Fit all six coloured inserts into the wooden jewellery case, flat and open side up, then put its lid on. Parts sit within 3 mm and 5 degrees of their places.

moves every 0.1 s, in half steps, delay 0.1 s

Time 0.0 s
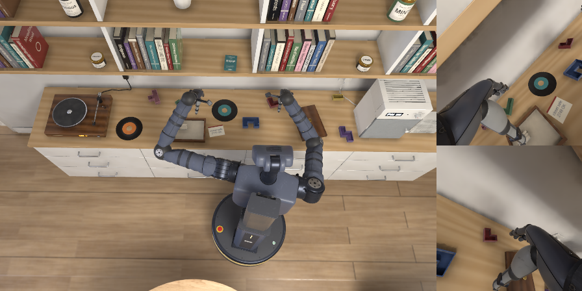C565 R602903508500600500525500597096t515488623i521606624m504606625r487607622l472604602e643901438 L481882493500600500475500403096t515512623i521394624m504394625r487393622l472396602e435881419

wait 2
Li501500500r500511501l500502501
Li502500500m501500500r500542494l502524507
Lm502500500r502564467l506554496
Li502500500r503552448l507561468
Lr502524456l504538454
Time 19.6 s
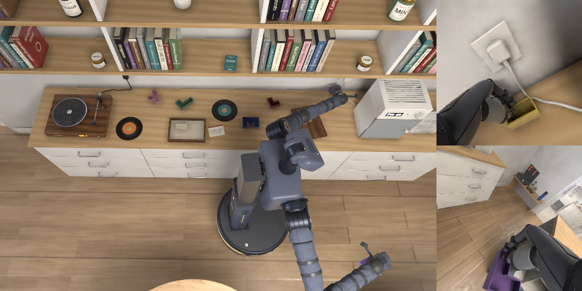C565 R706929288500600500593500536000t516539625i524552626m507553626r490543556l478542551e613872243 L708952555513597521503521402000t515461625i525446626m506446626r490460566l478461559e631902482

L500492500t501485495i498507497m500504497r500500497l501499498
L500478500t502481493i497508497m500506496
L500454500t502483493r500500497l501499497
L500436500i498509497m499508496r500500497
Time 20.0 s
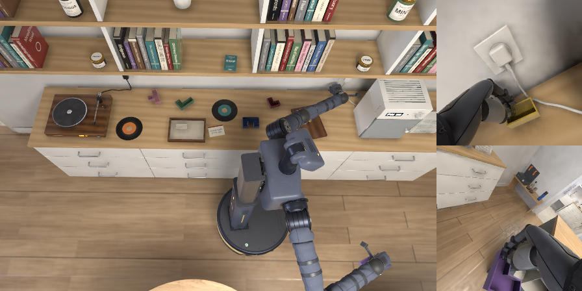C565 R706930288500600500593500536000t515539624i524552626m507553626r490543556l478542551e613872243 L708947554513597521503521402000t515459624i523446626m507446625r490460563l479460557e630902483

L500434500t502484494l500500498
L500442500r500500497l500500498
L498466501
L498488501r500499497l500499498
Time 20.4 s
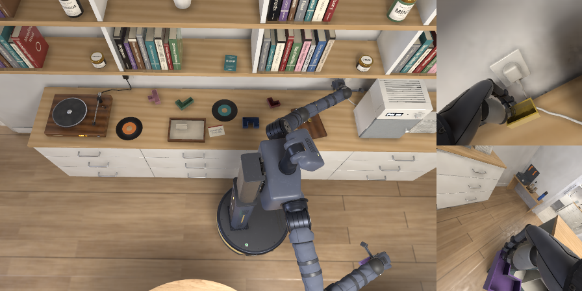C565 R706929288500600500593500536000t515539624i524552626m507553626r490543556l478542551e613872243 L708935555513597521503521402000t515460625i524447626m506446625r490460560l479460555e629901484

hold
Lr500499498l500499498
L499500498
L495496491499504498500r500499498l500499498
L486494481499510498500e462520512
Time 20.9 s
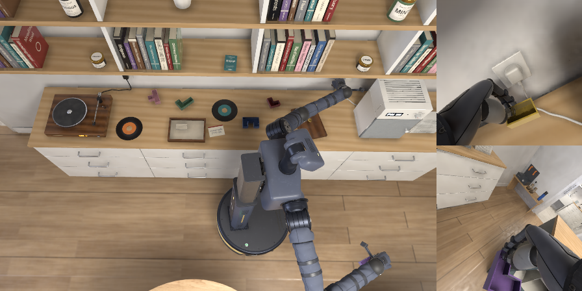C565 R706930288500600500593500536000t515539624i524552626m507553626r490543556l478542551e613872243 L708935554514597521502521402000t515460625i524447626m506446625r490459557l478459552e628902485

L470492463500520500500
L460494448500528500500r499499499
L453494437500532500500
L451492431500534500500
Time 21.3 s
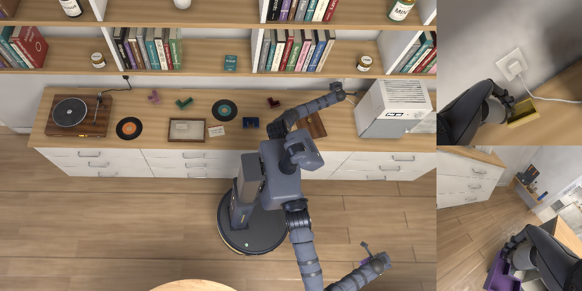C565 R706929288500600500593500536000t515539624i524552626m507553626r490543556l478542551e613872243 L700933543518597518483521404000t515460625i524447626m506446625r490458556l478458551e611910487

L449492430498534501500
L448492428498534501500
L448490426498534501500
L448490426497534500500
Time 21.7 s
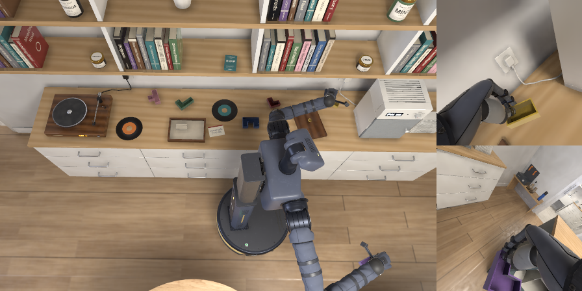C565 R706929288500600500593500536000t515539624i524552626m507553626r490543556l478542551e613872243 L689931527521597513459521411000t515460625i524447626m506446625r490458556l478458551e592915489

L448490428499534498500e417496509
L451492431500532500500
L464494449498522501500
L478496469498514501500
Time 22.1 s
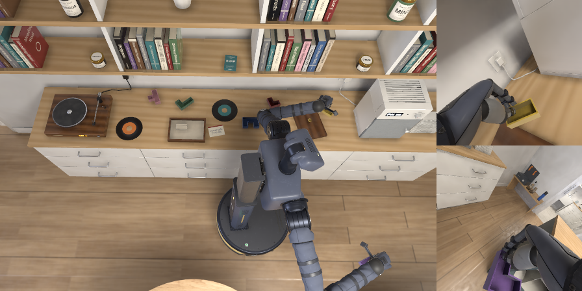C565 R706929288500600500593500536000t515539624i524552626m507553626r490543556l478542551e613872243 L680930513524597509442521421000t515460625i524447626m506446625r490458556l478458551e578914490

L490498485
hold
L500500500
hold
hold
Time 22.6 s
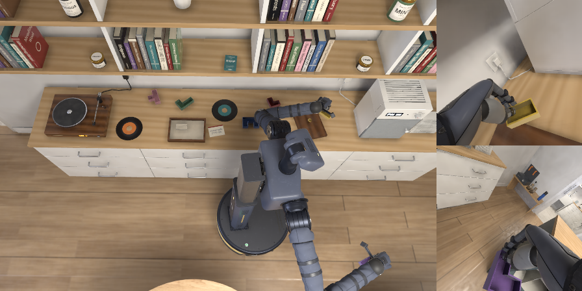C565 R706929288500600500593500536000t515539624i524552626m507553626r490543556l478542551e613872243 L678929511524597507439521424000t515460625i524447626m506446625r490458556l478458551e574914490

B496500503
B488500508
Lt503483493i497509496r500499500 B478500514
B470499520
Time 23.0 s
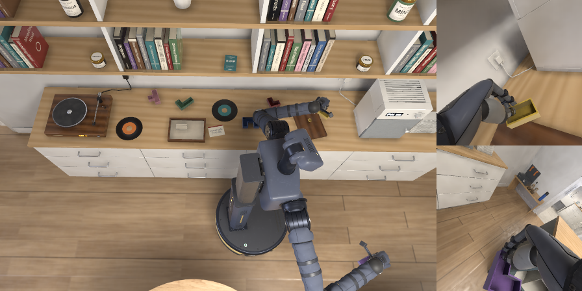C565 R703930290500600500592500538000t515539624i524552626m507553626r490543556l478542551e610872243 L671930512523597508440520422000t515460625i524447626m506446625r490457556l478458551e567914489

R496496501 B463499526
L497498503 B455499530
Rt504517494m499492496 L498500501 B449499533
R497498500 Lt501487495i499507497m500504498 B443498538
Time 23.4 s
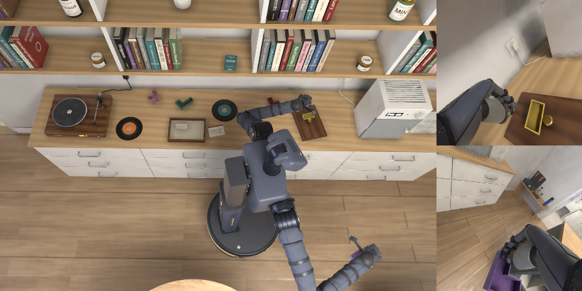C565 R691930299500600500589500546000t515539625i524552626m507553626r490543556l478542551e603872244 L639930518523597510448521417000t515455623i523449625m506449624r490457556l478458551e538914486

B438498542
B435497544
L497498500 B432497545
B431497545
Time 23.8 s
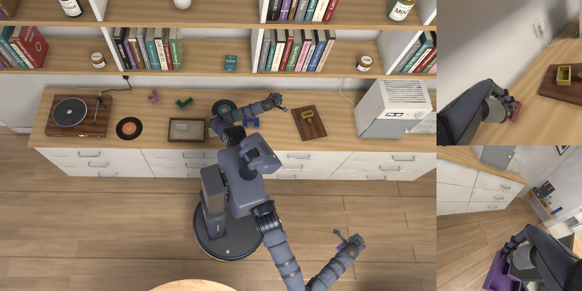C565 R673930312500600500582500558000t516539625i524552626m507553626r490543556l478542551e593873245 L591930521521597513459521411000t515455623i524449625m506449624r490457556l478458551e496914475

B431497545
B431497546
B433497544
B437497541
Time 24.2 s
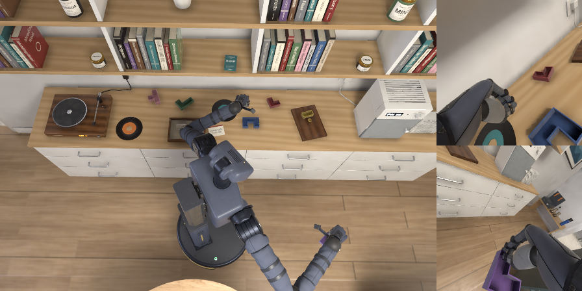C565 R651929321500600500573500568000t516539625i524552626m507553626r490543556l478542551e581873244 L541929517519597516472521406000t515455623i524449625m506449624r490457556l478458551e453914459

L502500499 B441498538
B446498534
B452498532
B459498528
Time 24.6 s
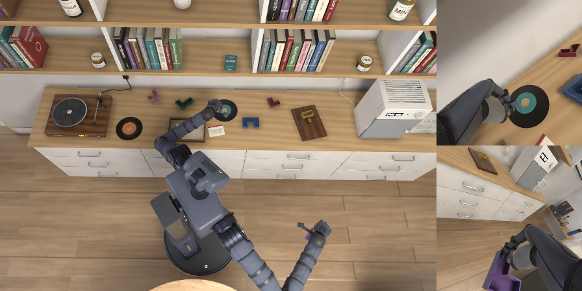C565 R633929326500600500565500576000t516539625i524552626m507553626r490543556l478542551e572873243 L501929509518597518483521404000t515455623i524449625m506449624r490457556l478458551e421914441

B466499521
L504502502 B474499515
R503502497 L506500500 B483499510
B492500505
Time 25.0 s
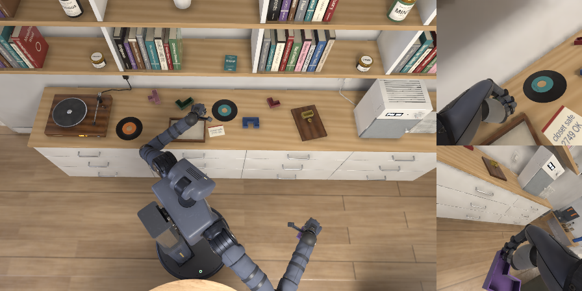C565 R623929327500600500561500579000t516539625i524552626m507553626r490543556l478542551e567872241 L483929503517597519488521403000t515455623i524449625m506449624r490457556l478458551e406914431

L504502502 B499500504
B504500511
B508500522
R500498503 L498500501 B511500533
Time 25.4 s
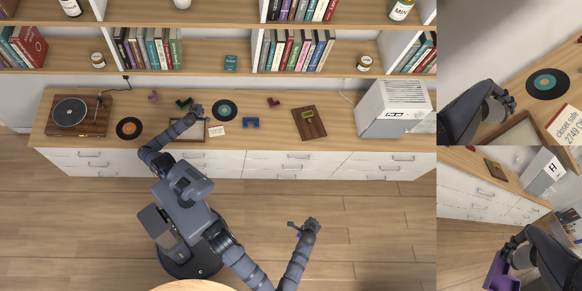C565 R625930332500600500559500581000t516539625i524552626m507553626r490543556l478542551e571872244 L480929504516597519490521403000t515455623i524449625m506449624r490457556l478458551e404914430

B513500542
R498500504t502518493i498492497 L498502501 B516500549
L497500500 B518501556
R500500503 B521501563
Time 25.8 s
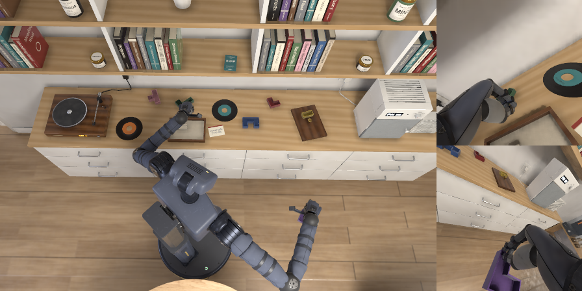C565 R628929360500600500547500588000t516539625i524552626m507553626r490543556l478542551e587872265 L460929509513597521504521402000t515455623i524449625m506449624r490457556l478458551e396914425

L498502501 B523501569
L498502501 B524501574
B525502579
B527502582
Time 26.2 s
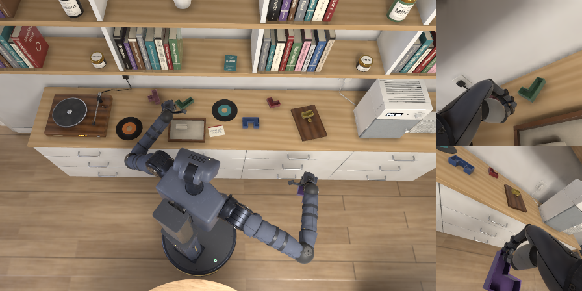C565 R626930402500600500527500596000t516539625i524552626m507553626r490543556l478542551e606873300 L430929512508597523525521405000t515455623i524449625m506449624r490457556l478458551e385914416

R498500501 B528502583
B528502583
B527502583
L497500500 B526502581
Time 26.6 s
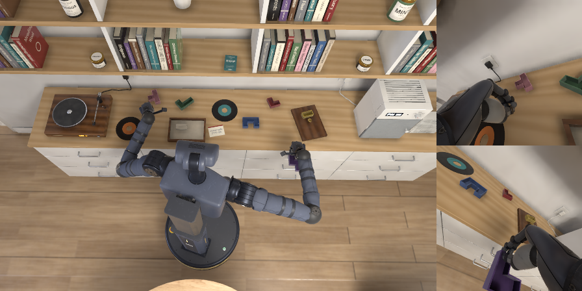C565 R613930448500600500502500600000t516539625i524552626m507553626r490543556l478542551e619873344 L396929507502597525547521414000t515455623i524449625m506449624r490457556l478458551e376914403

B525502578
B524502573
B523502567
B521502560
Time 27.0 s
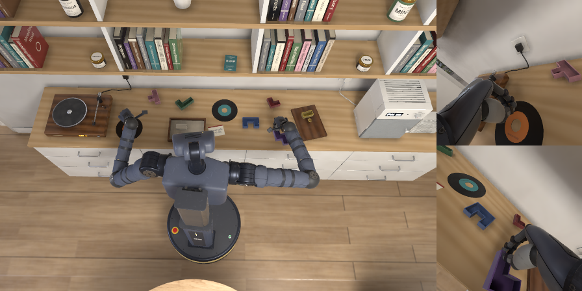C565 R592930485500600500480500598000t516539625i524552626m507553626r490543556l478542551e620873385 L367929495497597525565521427000t515455623i524449625m506449624r490457556l478458551e370914389

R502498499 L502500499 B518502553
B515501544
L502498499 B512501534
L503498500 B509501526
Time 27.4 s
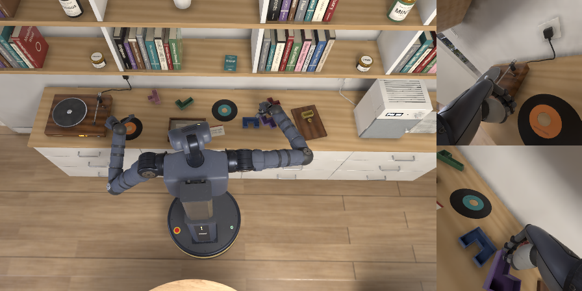C565 R574929506500600500467500594000t516539625i524552626m507553626r490543556l478542551e616873411 L350930484494597524574521437000t515455623i524449625m506449624r490457556l478458551e369914380

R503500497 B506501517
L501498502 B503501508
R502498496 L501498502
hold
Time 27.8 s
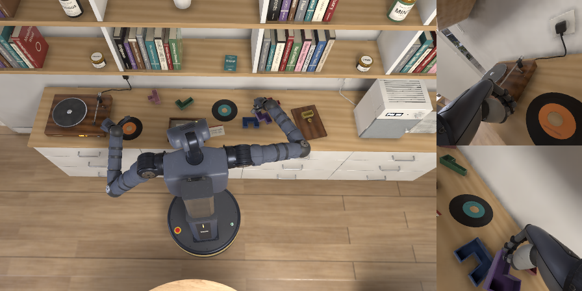C565 R570930510500600500464500593000t516539625i524552626m507553626r490543556l478542551e615872417 L347929482493597524577521439000t515455623i524449625m506449624r490457556l478458551e368914378

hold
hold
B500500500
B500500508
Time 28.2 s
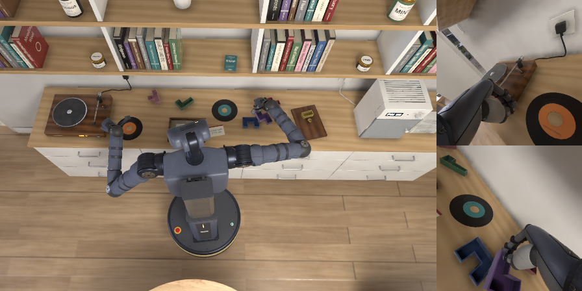C565 R570929510500600500464500593000t516539625i524552626m507553626r490543556l478542551e615872417 L347929482493597524577521439000t515455623i524449625m506449624r490457556l478458551e368914378

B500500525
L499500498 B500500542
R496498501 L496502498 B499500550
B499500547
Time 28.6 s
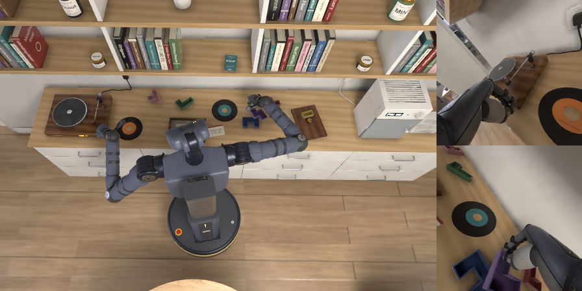C565 R555929519500600500454500589000t516539625i524552626m507553626r490543556l478542551e610872431 L337929467490597523583521447000t515455623i524449625m506449624r490457556l478458551e369914366

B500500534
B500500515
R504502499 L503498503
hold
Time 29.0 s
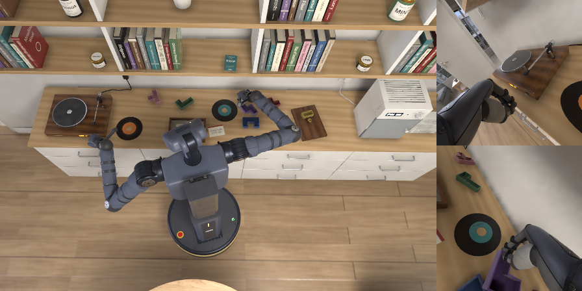C565 R546929523500600500448500586000t516539625i524552626m507553626r490543556l478542551e606872439 L331930457489597522586521453000t515455623i524449625m506449624r490457556l478458551e370914358

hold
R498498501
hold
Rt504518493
